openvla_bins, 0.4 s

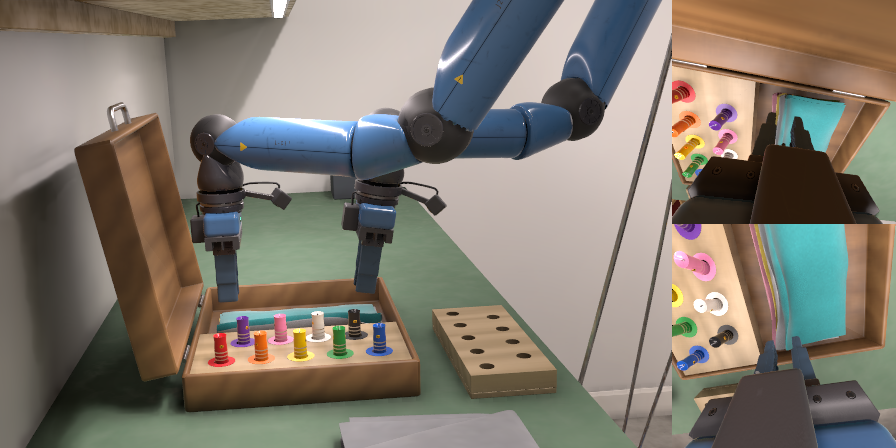R 44 86 1227, -13 97 21, -6 -22 97, 23. L -160 99 1215, 4 97 22, -7 -22 97, 24. Base. Camera 449, -4 -97 -22

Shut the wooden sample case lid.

134 102 128 126 127 134 78 126 102 127 128 128 129 77 128 128 128
